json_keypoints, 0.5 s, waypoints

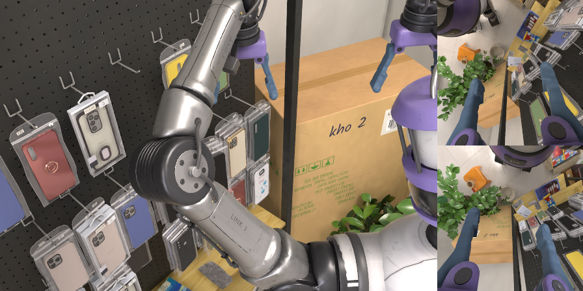R 308 11 891, 0 0 -100, 0 100 0, 100. L 307 322 891, 0 0 -100, 0 100 0, 100. Camera -409 343 1388, 75 4 -66, -1 -100 -7
{"right": {"points": [307.9, 10.8, 1011.5, 307.8, -49.2, 891.5, 307.8, 70.8, 891.5]}, "left": {"points": [307.1, 321.7, 1010.7, 307.4, 381.6, 890.6, 307.5, 261.6, 890.8]}}

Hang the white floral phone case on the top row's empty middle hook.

{"right": {"points": [308.0, 10.5, 882.0, 307.9, -49.4, 761.9, 307.9, 70.6, 762.0]}, "left": {"points": [306.9, 321.8, 880.8, 307.3, 381.6, 760.7, 307.3, 261.6, 760.8]}}
